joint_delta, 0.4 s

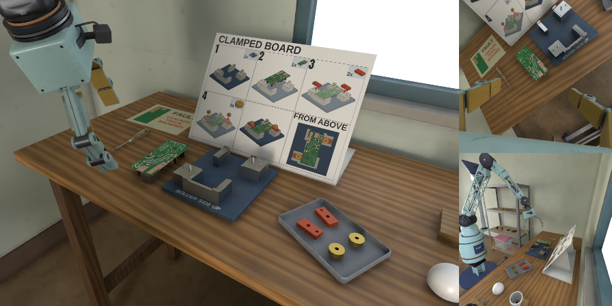R joints -25 27 115 -20 18 90, 757 297 130, 37 5 -93, -67 -67 -31, 176. Torso joints 22. Camera 388 -218 440, 73 45 -51, 54 -84 1

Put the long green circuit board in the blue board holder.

R503507490498504302460
